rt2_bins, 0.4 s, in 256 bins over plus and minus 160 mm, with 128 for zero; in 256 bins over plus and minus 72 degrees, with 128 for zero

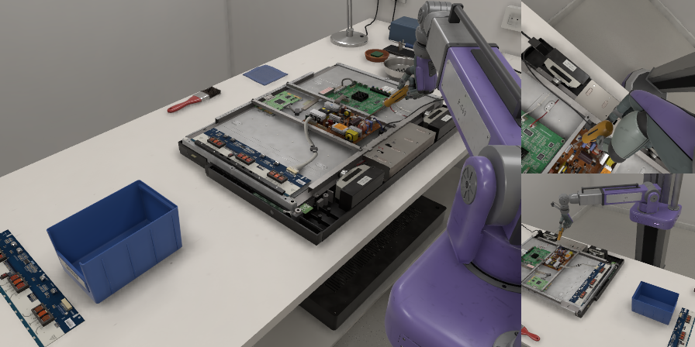R 505 -480 999, 67 -2 -75, -75 0 -67, 3, tips 15 29 122, 16 61 122, 7 33 70, -8 29 64, -18 31 57. Camera -45 626 1596, 57 -56 -59, -71 -70 -2

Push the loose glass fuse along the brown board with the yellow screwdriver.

0 130 128 129 128 128 128 255 128 128 128 128 128 128 128 128 128 128 128 128 128 128 128
